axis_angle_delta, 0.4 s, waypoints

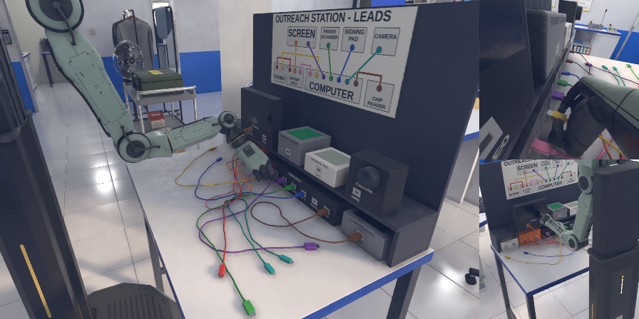R 662 -54 30, 46 2 -89, -1 -100 -3, 3, tips 24 40 128, 24 70 130, 8 55 76, -14 52 67. Camera 172 -937 566, 35 84 -42, 92 -39 -1

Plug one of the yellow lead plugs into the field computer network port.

position: 0.1 0.0 0.0; rotation: -0.06 0.04 1.00 6.3; gripper: 0.0; thumb: 0.1 0.9 -0.4; index: 0.2 -1.0 -0.5; middle: 0.0 0.0 0.0; ring: 0.0 0.0 0.0
